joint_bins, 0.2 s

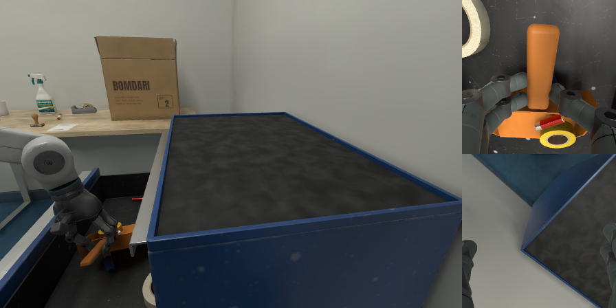R joints 156 27 -104 88 137 -104 -29, 526 -112 1261, 0 0 -100, 0 100 0, 126, tips 0 -75 146, 12 74 147, -12 74 147. L joints 61 94 -74 110 -92 54 145, 446 435 752, 16 -12 -98, -62 76 -20, 17, tips 0 17 145, 12 -17 146, -12 -17 146. Torso joints 179. Camera 262 -63 1159, 77 52 -37, 56 -83 1

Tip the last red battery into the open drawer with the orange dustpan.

128 128 128 128 128 128 128 255 128 128 128 128 128 128 128 128 128 128 126 130 134 110 132 143 5 128 128 128 128 128 128 128 128 128 128
